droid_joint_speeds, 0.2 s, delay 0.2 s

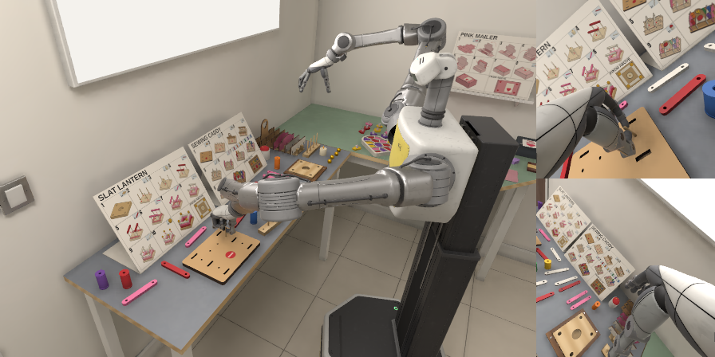R joints 41 141 -56 110 -39 41 160, 413 -534 1217, 0 0 -100, 100 0 0, 104, tips 9 -10 133, 25 112 135, 7 113 135, -11 113 131. L joints 84 40 -99 83 -125 36 -116, 689 57 844, 4 -2 -100, -93 37 -4, 0, tips 18 -39 122, 20 -60 123, 7 -47 69, -12 -43 65. Torso joints 728. Base. Camera 384 1064 1720, 12 -84 -52, -99 -16 2

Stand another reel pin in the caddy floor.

[0.00, 0.00, 0.00, 0.00, 0.00, 0.00, 0.00, 0.00, 0.000, 0.000, 0.000, 0.000, 0.000, 0.000, 0.000, 0.000, 0.000, 0.000, 0.000, 0.000, 0.00, 0.00, 0.00, 0.00, 0.00, 0.00, 0.00, 0.93, 0.000, 0.000, 0.000, 0.000, 0.000, 0.000, 0.000, 0.000, 0.025, 0.002, 0.000, 0.010, 0.000, 0.000, 0.000, 0.00]
